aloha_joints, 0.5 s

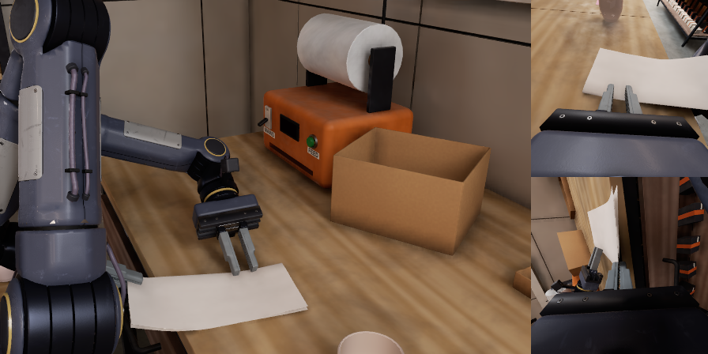R joints -48 40 20 141 -58 88 84, 259 -162 909, 50 -71 -50, -29 40 -87, 2. L joints -33 78 13 50 30 76 73, 374 -299 896, -64 -56 -52, -66 75 0, 20. Torso joints 444. Camera -334 -585 1383, 87 30 -40, 33 -94 0
[-0.577, 1.354, 0.222, 0.868, 0.532, 1.332, 1.282, 0.18, -0.835, 0.691, 0.350, 2.463, -1.015, 1.543, 1.464, 0.02, 0.444]

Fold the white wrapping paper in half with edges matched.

[-0.578, 1.356, 0.220, 0.869, 0.529, 1.329, 1.282, 0.18, -0.837, 0.683, 0.354, 2.463, -1.009, 1.547, 1.458, 0.00, 0.444]
